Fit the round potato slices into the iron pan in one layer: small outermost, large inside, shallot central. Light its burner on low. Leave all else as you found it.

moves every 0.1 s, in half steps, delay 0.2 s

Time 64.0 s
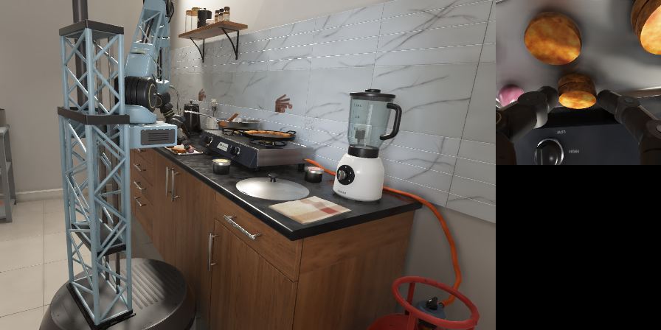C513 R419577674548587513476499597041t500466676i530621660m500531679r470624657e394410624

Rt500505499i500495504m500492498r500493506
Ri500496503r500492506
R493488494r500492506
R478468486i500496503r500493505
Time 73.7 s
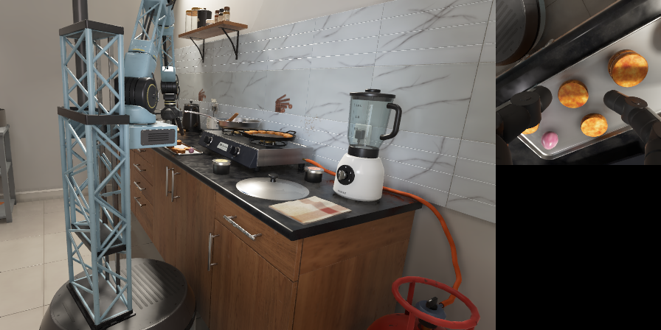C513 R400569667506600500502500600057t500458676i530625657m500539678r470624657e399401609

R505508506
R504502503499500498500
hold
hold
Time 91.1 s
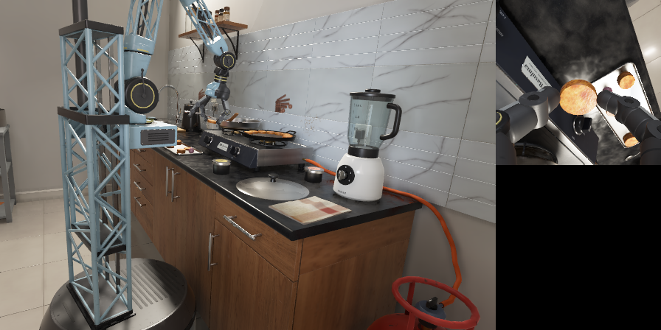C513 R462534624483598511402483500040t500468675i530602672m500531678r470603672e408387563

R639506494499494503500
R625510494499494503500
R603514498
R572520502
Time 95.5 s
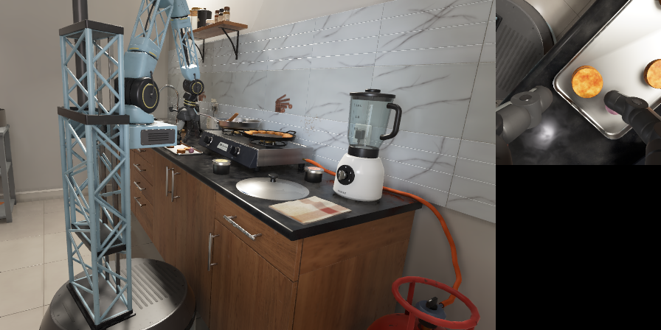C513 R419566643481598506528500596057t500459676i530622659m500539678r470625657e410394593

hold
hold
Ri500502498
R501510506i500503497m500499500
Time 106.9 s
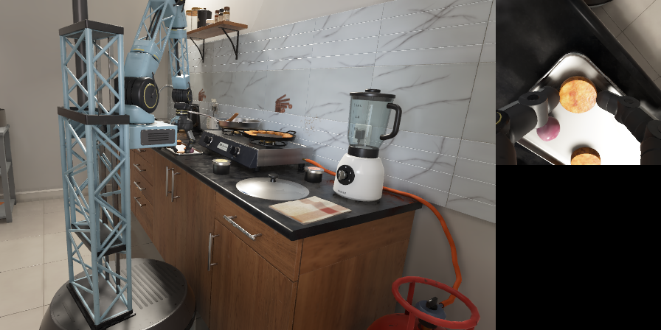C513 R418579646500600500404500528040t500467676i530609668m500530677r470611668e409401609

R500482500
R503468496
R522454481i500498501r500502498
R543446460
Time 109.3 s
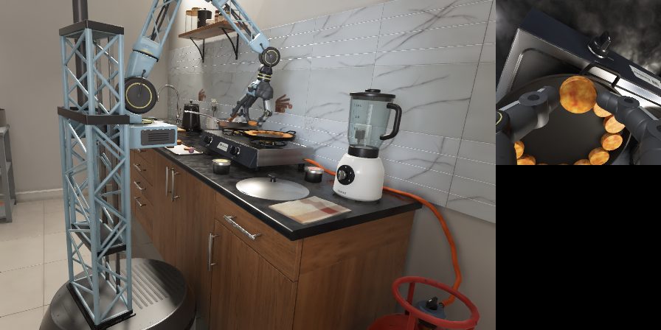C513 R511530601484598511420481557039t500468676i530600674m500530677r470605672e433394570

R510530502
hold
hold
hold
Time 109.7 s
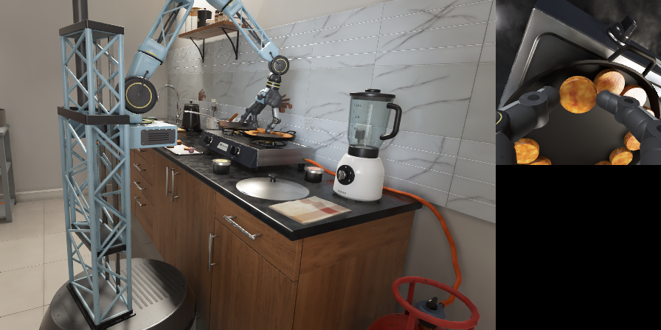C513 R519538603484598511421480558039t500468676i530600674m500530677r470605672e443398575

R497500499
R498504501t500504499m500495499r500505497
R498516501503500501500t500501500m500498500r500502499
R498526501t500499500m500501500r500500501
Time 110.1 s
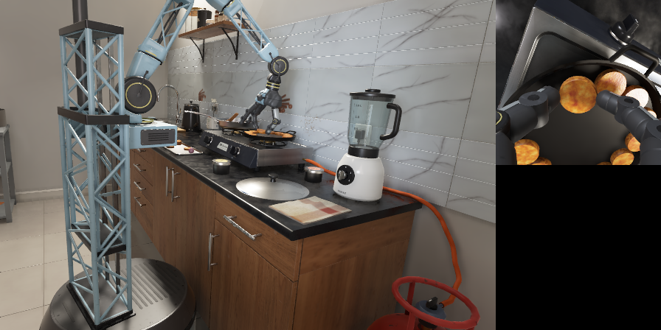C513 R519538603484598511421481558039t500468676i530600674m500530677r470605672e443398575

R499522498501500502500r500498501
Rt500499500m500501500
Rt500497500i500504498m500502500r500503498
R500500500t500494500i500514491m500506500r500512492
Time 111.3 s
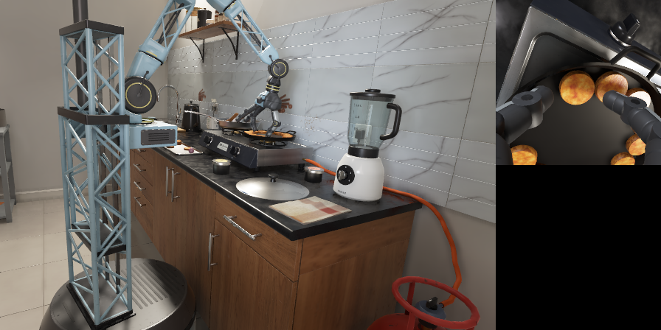C513 R518539603483598512421480558053t500461676i530622658m500537678r470621661e443398575

R437404567488482503500r500502498
R422426583486480504500
R412444594486476504500
R409460598486476504500
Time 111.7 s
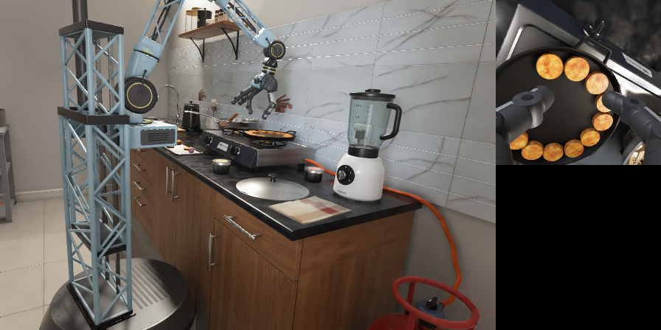C513 R510520611482598506416481551053t500461676i530624657m500537678r470625657e431393572

R405472600484474503500
R404480601484472503500
R402486601484470503500
R400492598483472501500e483510548
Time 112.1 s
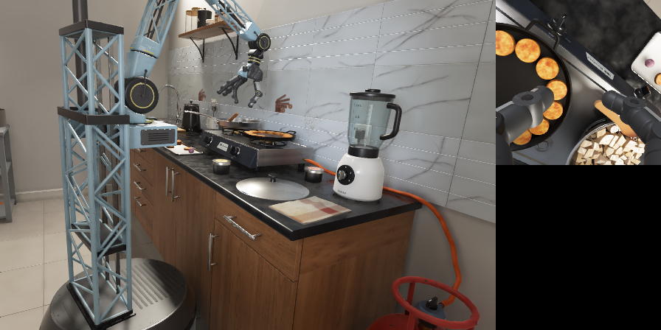C513 R493510630480598493409484539053t500461676i530624657m500537678r470625657e423391575

R398496599482472500500e484512556
R396502598484470499500e486516560
R397508595484470499500
R394518590484470499500
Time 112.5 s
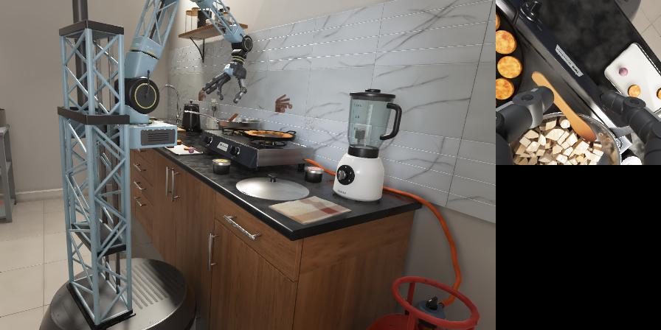C513 R473508649483596477403488521053t500461676i530624657m500537678r470625657e420393584

R391526587483470497500
R391536582482470495500
R391544573484472494500
R392556566484472494500
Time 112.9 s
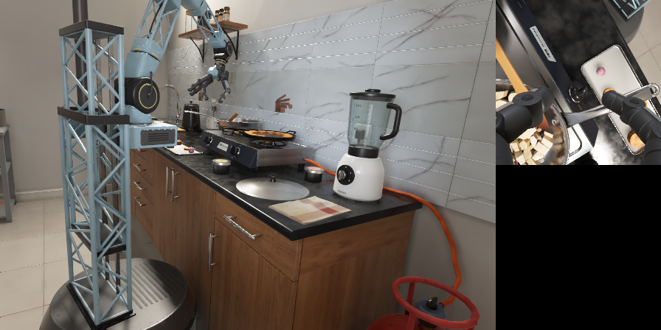C513 R452511667491593463400491501053t500461676i530624657m500537678r470625657e418397597

R391568555486472493500
R395582545486474493500e462544584
R400592532488476493500e458546579
R415604516489476494500e460550574
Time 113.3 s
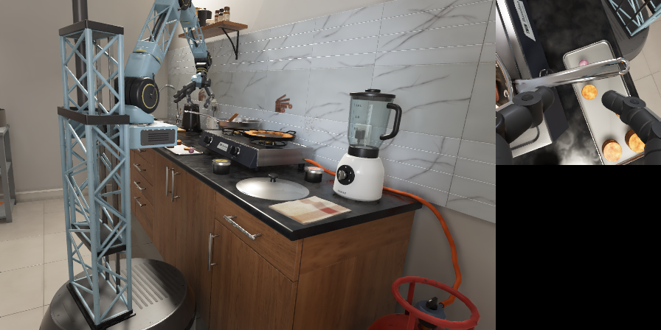C513 R431522680504588452402495483053t500461676i530624657m500537678r470625657e413405614

R430616502490478493500
R456622485492480493500
R483622473493482494500
R509612463494486496500
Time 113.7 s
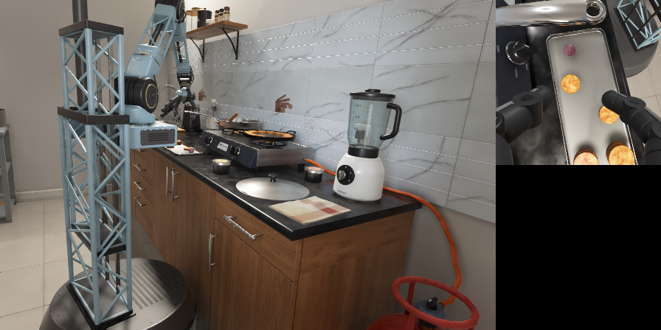C513 R414542684516582446406497467053t500461676i530624657m500537678r470625657e405416630

R526592461496490497500
R529566467499494498500
R526542475
R519526484
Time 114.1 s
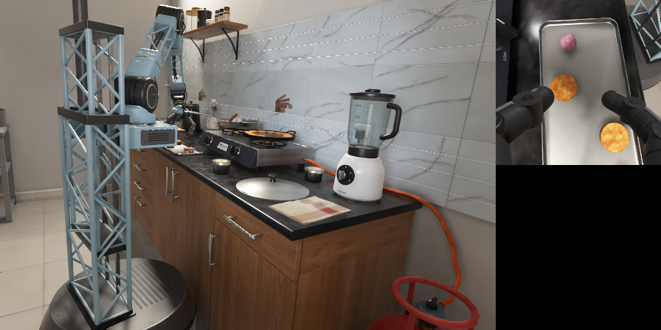C513 R413564678525579444409499458053t500461676i530624657m500537678r470625657e404425640

hold
hold
hold
hold
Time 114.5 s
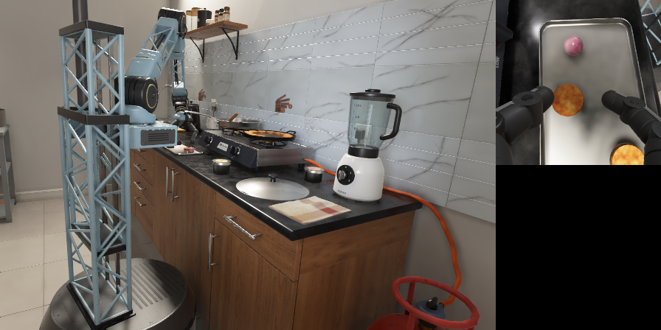C513 R417571675526579444410499457053t500461676i530624657m500537678r470625657e405427642

Rt500501500m500499500
Rt500505500m500496500
hold
Rt500505500m500496500
Rt500505500m500496500
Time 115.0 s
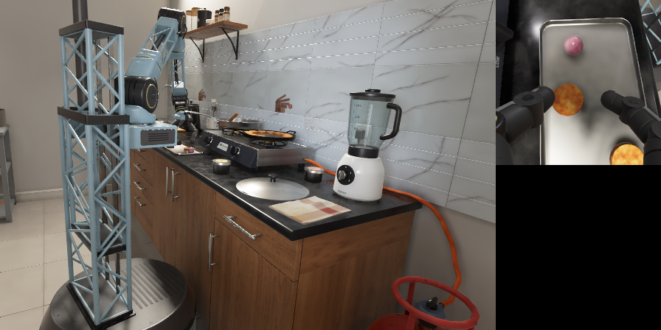C513 R417570675526579444410499457049t500463676i530624657m500535678r470625657e405427642

Rt500502500i500499501r500499501
Ri500501500m500500501r500499500
Rt500501500m500499500r500499500
R502502499t500504499i500497503m500495499r500498502
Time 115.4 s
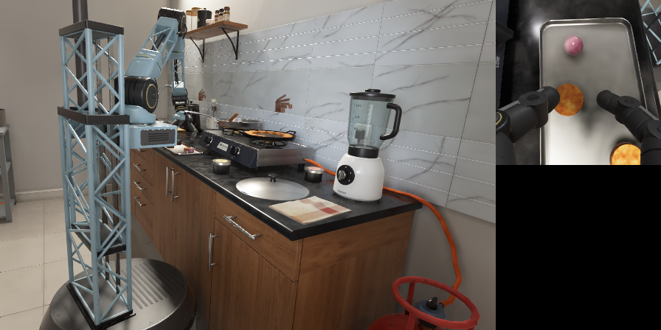C513 R417570675526579444410499457040t500467676i530624657m500531678r470624657e405427642

R509510496t500501500i500499501m500498500r500502499
R515520491t500502500m500496500r500500501
R519528484t500499501m500501501r500501499
R515528484i500501499
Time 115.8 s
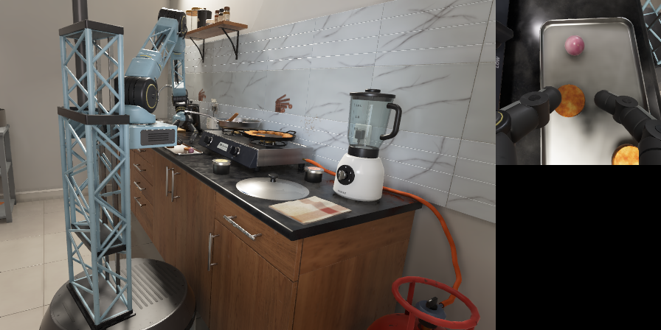C513 R418572674526579444410499457036t500469675i530624658m500528678r470625657e406427642

R503524496t500499500m500502500
R492516511
R482508524
R478504528
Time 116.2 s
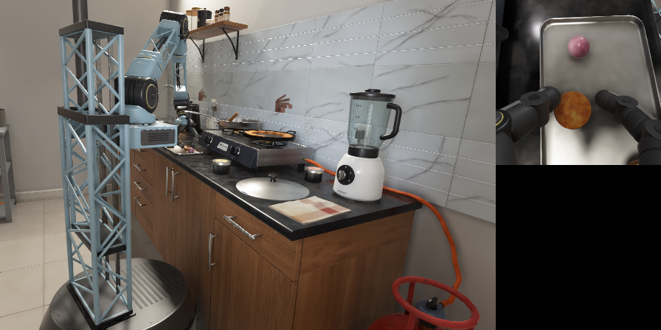C513 R420577673526579444410499457038t500468676i530625657m500529678r470625657e407429644

R475502532
R476504533e481516516
R479504530e483516515
R483504526
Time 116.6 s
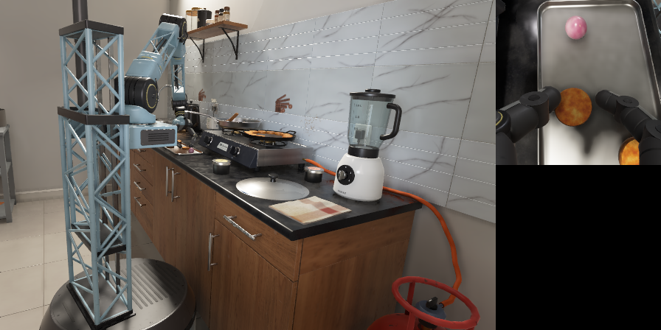C513 R416577678526579444410499457038t500468676i530625657m500529678r470625657e406432646

R490502516
hold
Rt500500501
hold
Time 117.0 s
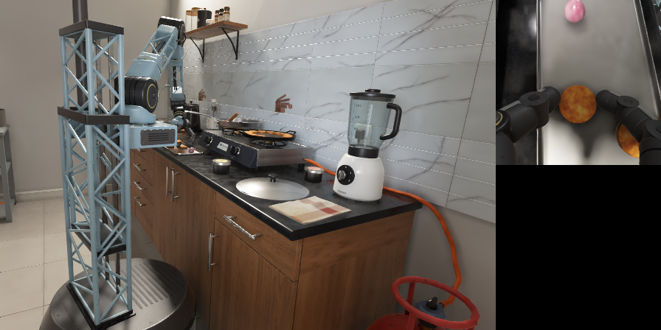C513 R413578683526579444410499457038t500468676i530625657m500530678r470625657e403435649

hold
R496484502503494501500t500496500m500504500
R495468503508484503500t500492500m500507500
R491464504516466510500t500490499m500509500
R491472504524448518500
R491478504526436523500t500496500
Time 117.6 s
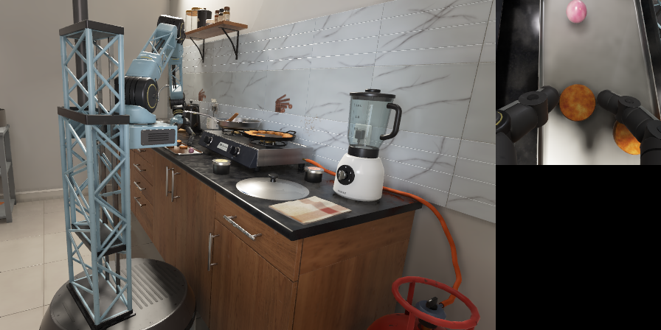C513 R412575683528580447412499453044t500465676i530625657m500533678r470625657e402432646

R491480504528434527500t500499500
R491482504523434531500
R495484504520436533500
R496484506515438533500
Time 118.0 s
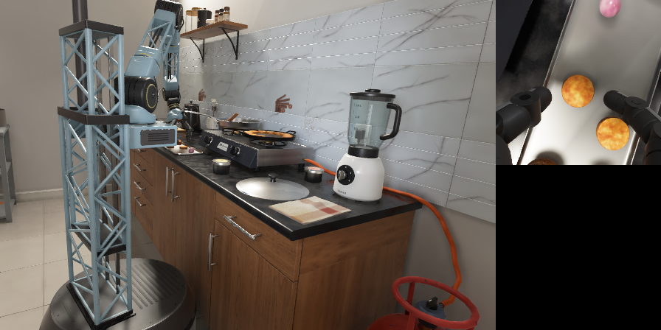C513 R411571685532591474438499422058t500458676i530625657m500539678r470625657e404418633

R499486507511444532500
R503490507507450530500
R509494509505458524500
R512502501501472517500
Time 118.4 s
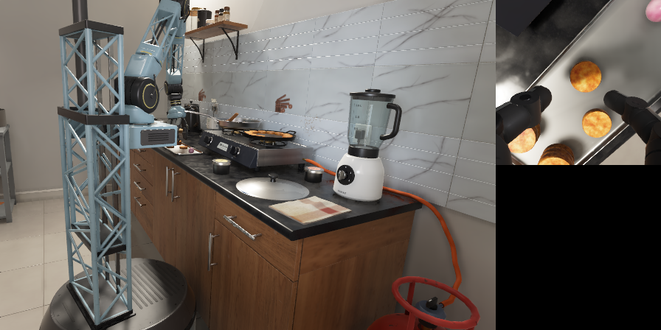C513 R409568686518598495477500403058t500458676i530625657m500539678r470625657e415410621

R511512495501486511500
R507514492
hold
hold
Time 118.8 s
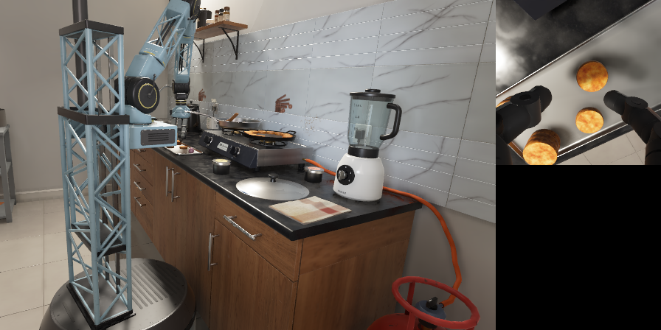C513 R411568687506600500498500400058t500458676i530625657m500539678r470625657e426410617

hold
R505510491t500501500m500499500
R509520481t500504499i500497503m500494499r500496503
R510534475t500501500i500499500m500499500r500499500e494506511
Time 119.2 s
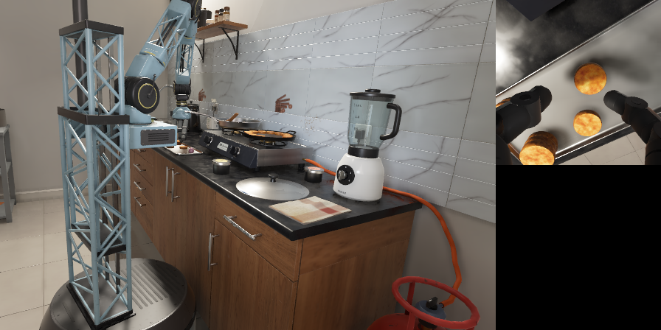C513 R411569686505600500498500400058t500458676i530625657m500539678r470625657e427410617

R509540476t500501500r500501500e493510519
R503538488i500501499
R502528495i500505496
R501514497i500505496
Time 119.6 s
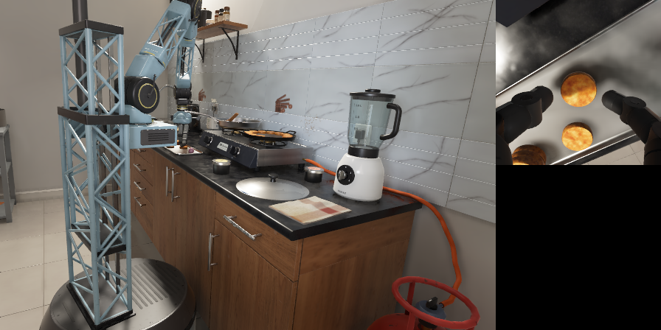C513 R413576682505600500498500400054t500460676i530620661m500537678r470624657e426412619

hold
R502504499
hold
hold
Rt500503500m500497500
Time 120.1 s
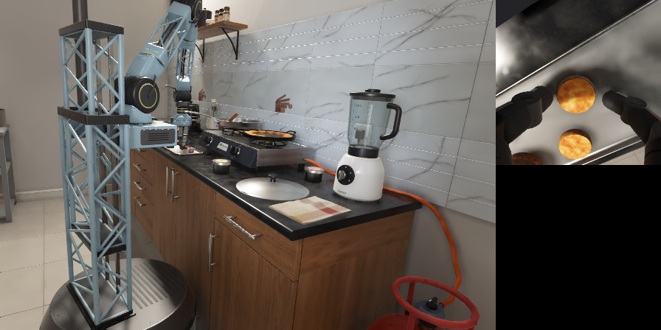C513 R413578682505600500498500400054t500460676i530623658m500537678r470625657e426413621

Rt500507500m500494500
Rt500510500m500490500
Rt500502500i500501499m500497500r500499501
Rt500505499i500497502m500493499r500494505
Rt500505499i500493505m500494499r500493506
Ri500492506r500492506
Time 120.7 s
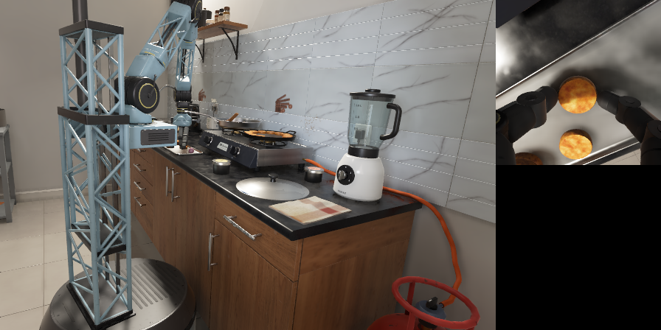C513 R413578682505600500498500400043t500465676i530623659m500531678r470624657e426413621

Ri500495503m500495499r500492506
Rt500505499i500499501m500495499r500492506
Rr500492505
Rt500505499i500503498r500492505
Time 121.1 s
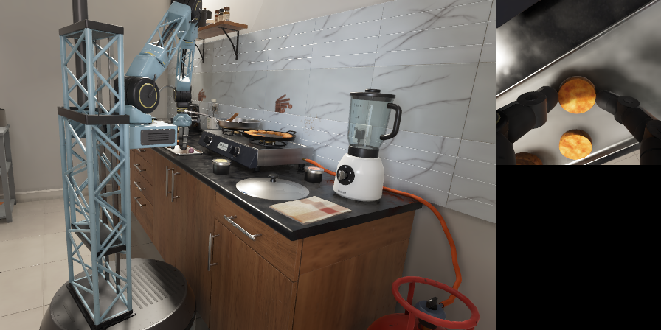C513 R413579682505600500498501400041t500466676i530609670m500530677r470615664e426413621

Rr500492505
R500500500r500493504
R500494500r500493504
R500482500
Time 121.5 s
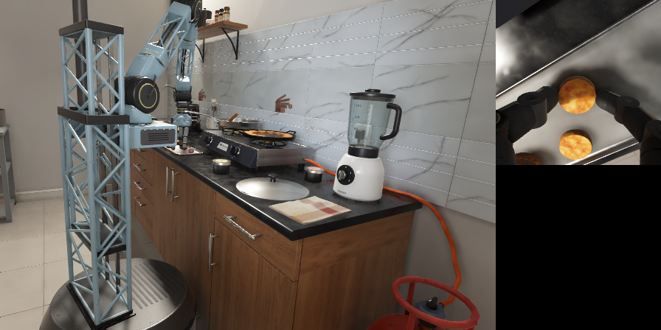C513 R413579682505600500498501400040t500466675i530611668m500529677r470605671e426413621

R498466501
R490444516500502500500
R480428534500504500500
R474408557497510499500
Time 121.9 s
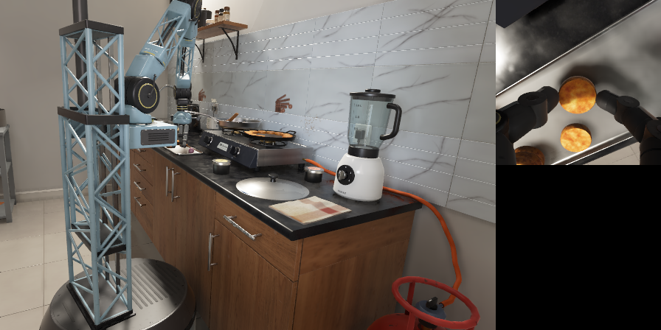C513 R413574682505600500498500400040t500467675i530611668m500530677r470600674e426411619

R471396569497516499500
R473386574498520501500
R482384570498524501500
R504378556498526501500
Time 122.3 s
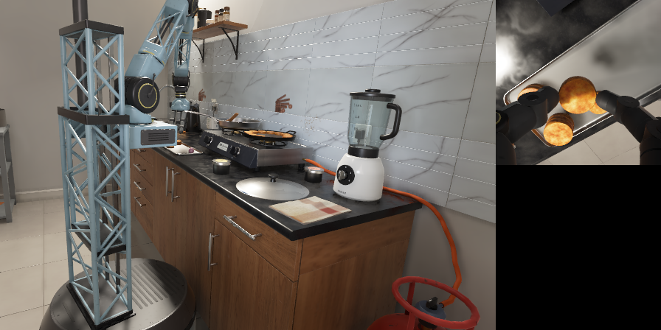C513 R408556693506600499490499401040t500467675i530611668m500530677r470600674e424407614

R528378536498528501500m500494499e487478467
R559384503498530501500e491470449
R583400474496532502500e498468439
R601420451496532502500
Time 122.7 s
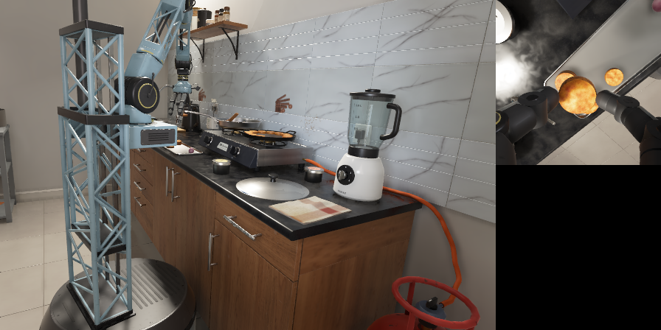C513 R409532703505600497472498404040t500467675i530611668m500530678r470600674e421404609

R607436436496534502500
R608452425496534502500
R608462420496536502500
R609470416496536502500
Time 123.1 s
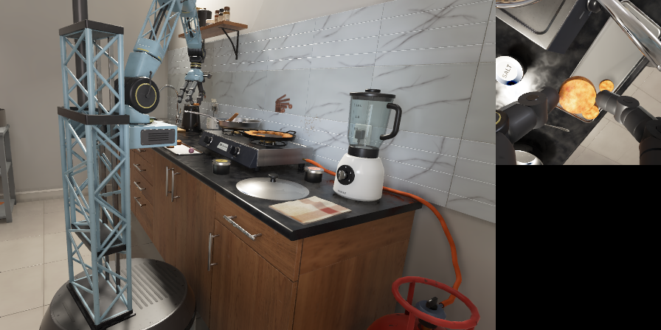C513 R428516693502600494451496413040t500467675i530611668m500530678r470600674e421397596

R608476414496538502500
R607482412496538502500
R608486410495538503500
R608490410495536503500
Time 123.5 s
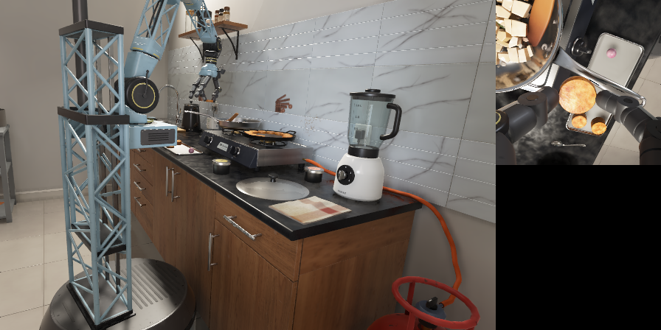C513 R450510676499600492431494428040t500467675i530611668m500530678r470600674e420393583

R605494409496536502500
R604500407496538502500
R602500406496538502500
R603504405496536502500
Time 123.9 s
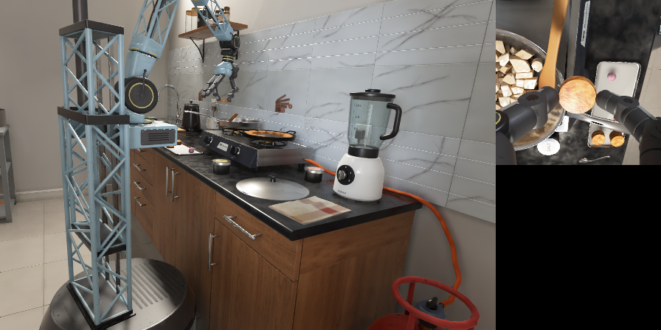C513 R471509658494599491415491448040t500467675i530611668m500530678r470600674e421391576

R603506405496534502500
R601510404499534503500
R602514406499532503500
R601522404498530501500
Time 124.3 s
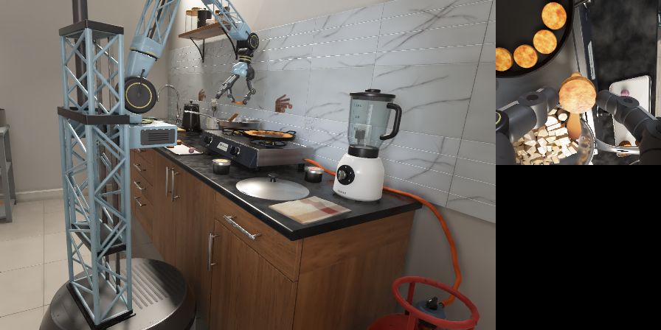C513 R491509639490599492405488471040t500467675i530611668m500530678r470600674e425391571

R599528405498528501500
R595536407498528501500
R593546410499526503500
R583564419498522501500
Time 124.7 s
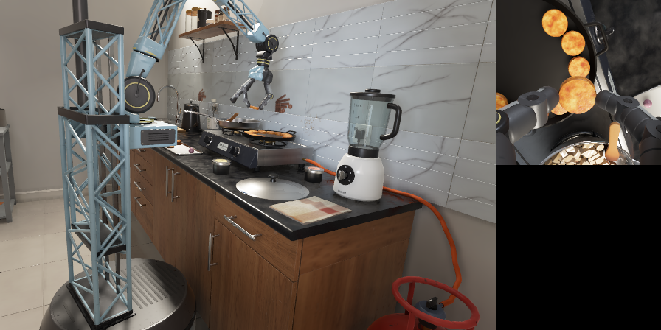C513 R511514620486599494401486492040t500467675i530611668m500530678r470600674e433393569

R574576428500520500500e564530505
R550580448500516500500
R532576469500510500500
R514562487499504498500
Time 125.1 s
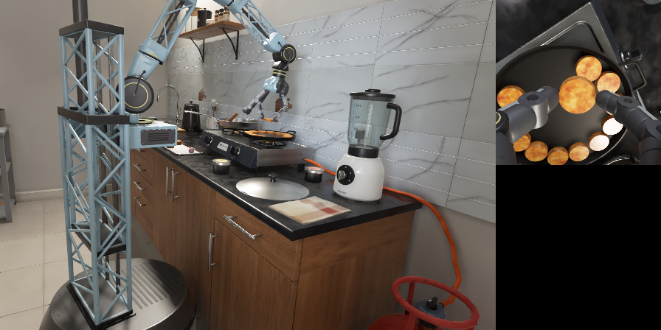C513 R527527604484599496402484507040t500467675i530611668m500530678r470600674e446398568

R506544493
R501522497
R500508500
hold
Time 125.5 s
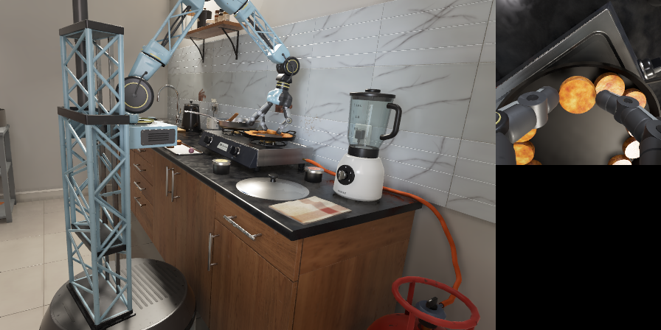C513 R530538601484599497402484511040t500467675i530611668m500530678r470600674e454403569

hold
hold
R501514502t500502500m500496499
R502528504t500501500m500499500
R501526502t500499500m500501500
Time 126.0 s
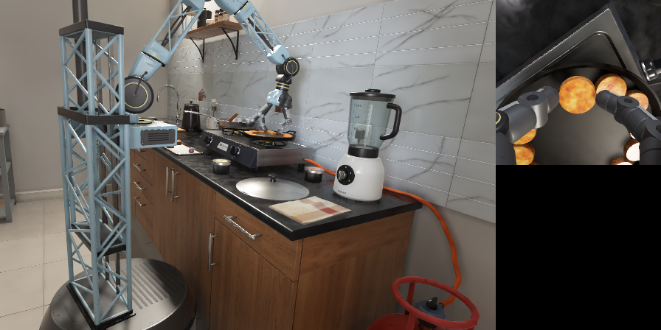C513 R530539602484599496402485510040t500467675i530611668m500530678r470600674e455403569

hold
Rt500499500m500501500
Rt500498500i500502499m500503500r500503498
Rt500494500i500507494m500507500r500514492
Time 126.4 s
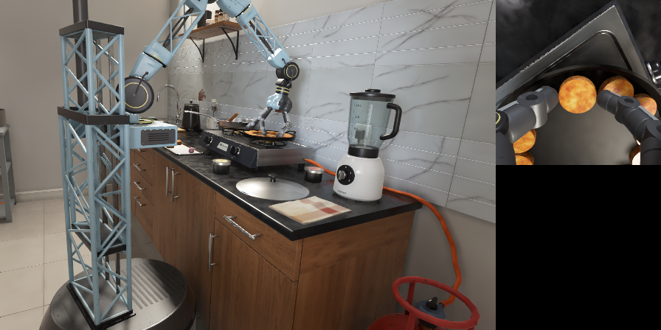C513 R530543602484599496402484510042t500466676i530611668m500531678r470600674e457404570

Ri500510492m500507500r500516490
Rr500515490
Rt500499500i500509493m500501500r500512491
R498478501500502500500t500498500i500508493m500502500r500509493
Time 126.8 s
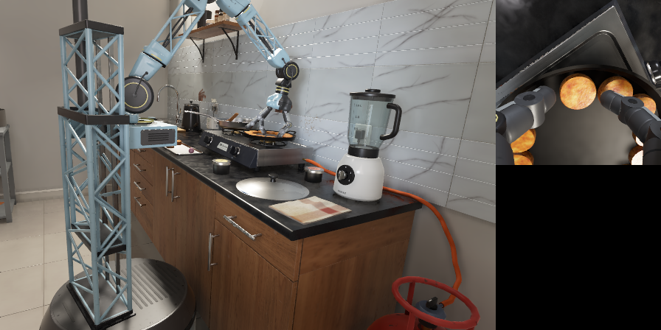C513 R530543602484599496402485510051t500462676i530613666m500536678r470611668e457404570

R495448503i500505496r500506495
R476416514500514500500i500503497r500503497
R450400526500528500500r500502498
R419406540499540498500i500502498
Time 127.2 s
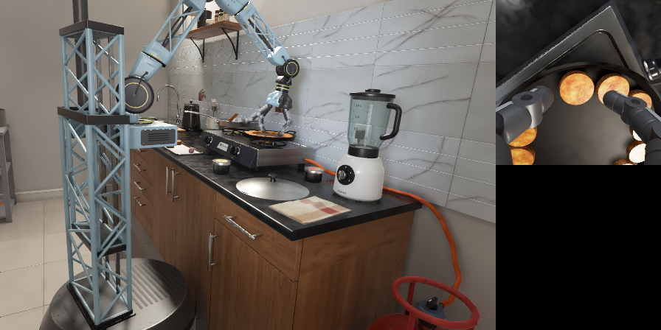C513 R530538602484599497402485511055t500460676i530623658m500538678r470623659e454403569

R397424548499546498500i500504496
R381452553499552498500
R374468557499558498500
R371482554501560497500i500504496
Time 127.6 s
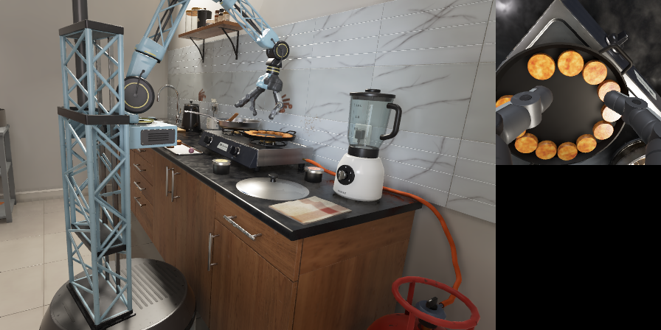C513 R516521609485599500407486535057t500459676i530622660m500539678r470624657e436394567

R372486551502562499500
R375492545500564500500
R381494543500562500500
R386496540500560500500
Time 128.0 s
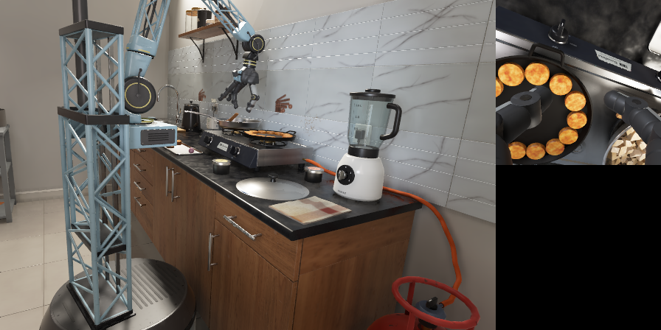C513 R491516620489599506429488569057t500459676i530622659m500539678r470624657e416388562

R391496536500560500500
R394498534498560501500
R396498533498560501500
R398500532498558501500
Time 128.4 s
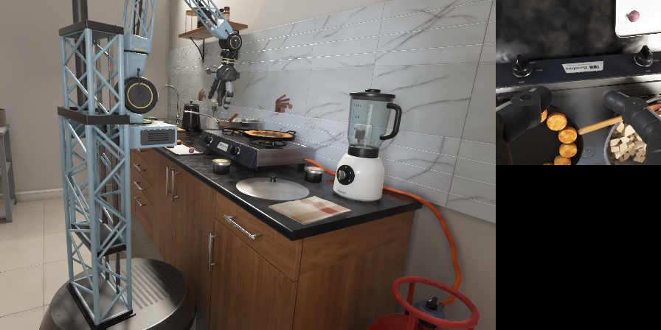C513 R468515628493599509464489593057t500459676i530622659m500539678r470624657e401386556

R402500531498558501500
R404502530498556501500
R405502529498556501500
R405504529498556501500e467502491
